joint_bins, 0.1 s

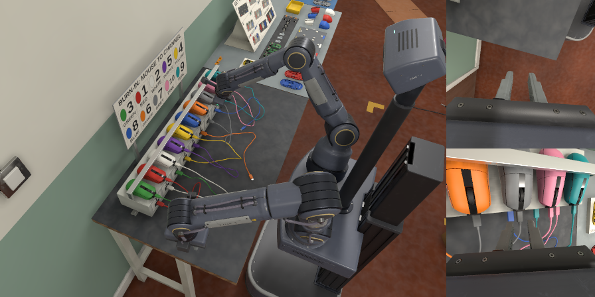R joints -17 43 -18 87 -48 46 30, 594 -270 122, 29 -41 -87, 2 -90 43, 24. L joints 12 6 -17 94 -11 72 -105, 372 426 237, 1 -9 -100, -98 -19 0, 26. Torso joints 498. Base. Camera 147 739 1187, 24 -56 -79, -91 -41 2

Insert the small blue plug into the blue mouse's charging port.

135 111 136 144 130 119 106 55 128 128 128 128 128 128 128 60 128 128 128 128
